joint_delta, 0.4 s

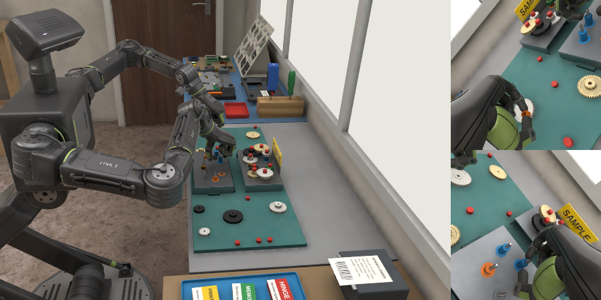R joints 81 19 -76 100 53 -82 57, 512 26 51, 0 0 -100, 93 36 0, 11, tips 18 28 107, 18 63 108, 7 45 63, -10 42 56, -22 42 51. L joints 109 64 -110 111 82 -50 27, 500 247 53, 0 -1 -100, -91 42 0, 2, tips 17 -34 106, 18 -57 108, 7 -45 63, -10 -43 56, -22 -42 51. Torso joints 291. Base. Camera 401 -1081 715, 10 87 -49, 99 -10 2

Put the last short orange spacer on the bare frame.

R499646536625570521421513t498493499i499511500m500499510r500498506l501499506 L505353525497486484608498t501495498i501506497m500501500r500500500l500500500 B500500500
